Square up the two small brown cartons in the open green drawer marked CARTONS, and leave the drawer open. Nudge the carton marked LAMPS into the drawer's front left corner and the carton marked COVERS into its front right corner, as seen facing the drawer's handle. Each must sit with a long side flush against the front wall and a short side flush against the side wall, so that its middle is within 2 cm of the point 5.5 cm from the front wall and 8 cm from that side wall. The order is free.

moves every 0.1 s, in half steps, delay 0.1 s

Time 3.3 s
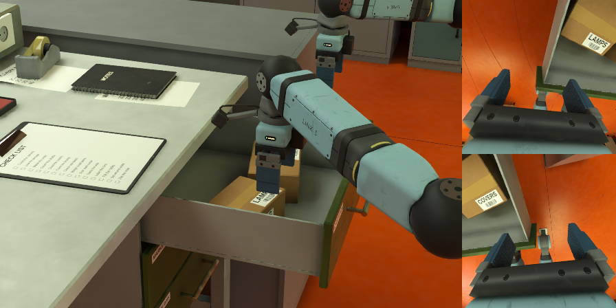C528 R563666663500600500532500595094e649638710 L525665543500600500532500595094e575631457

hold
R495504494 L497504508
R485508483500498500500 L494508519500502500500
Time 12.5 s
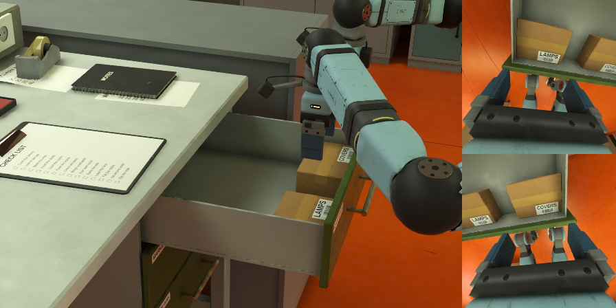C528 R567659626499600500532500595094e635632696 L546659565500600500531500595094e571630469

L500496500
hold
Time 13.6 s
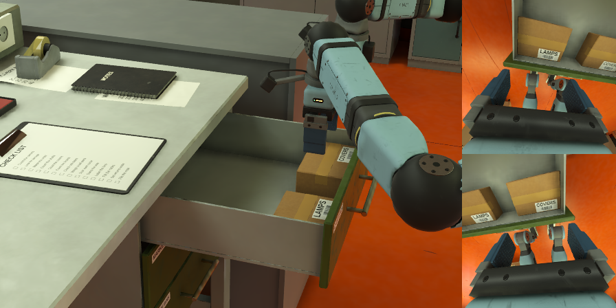C528 R567657626500600500532500595094e636629697 L547657564500600500531500595094e571629469

done
